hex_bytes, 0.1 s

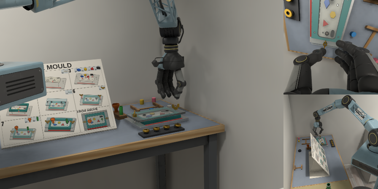R 119 295 1385, 0 100 0, -56 0 83, 28, tips 0 -27 176, 30 24 178, 0 24 178, -30 25 178. Camera 1198, -1 21 98, 100 5 0

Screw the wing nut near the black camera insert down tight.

8007CA8128007FF956DE68008307E98007F17F48007F77F48007F97F4
